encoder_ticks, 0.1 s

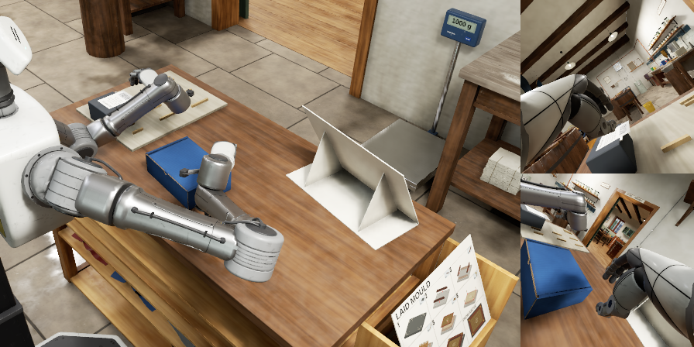R joints 50 71 -78 130 -3 -33 80, 568 -129 177, 34 28 -90, 69 58 44, 49, tips 13 17 134, 25 82 135, 6 83 135, -11 85 132. L joints 35 13 -7 89 104 110 -120, 661 425 163, -2 74 -67, 2 -67 -74, 20, tips 16 -33 133, 25 -68 135, 6 -70 135, -11 -71 132. Torso joints 797. Base. Camera -258 -1113 1189, 55 55 -63, 73 -68 5
2619,2854,1165,3530,2018,1678,2956,49,13,17,134,25,82,135,6,83,135,-11,85,132,2446,2193,1971,3062,3232,3305,684,20,16,-33,133,25,-68,135,6,-70,135,-11,-71,132,797,0,0,2048

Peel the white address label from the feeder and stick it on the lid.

2618,2855,1166,3530,2018,1679,2957,41,14,21,134,25,77,135,6,78,135,-11,80,132,2451,2191,1972,3053,3225,3313,685,19,15,-31,134,25,-69,135,6,-71,135,-11,-71,132,797,0,0,2048
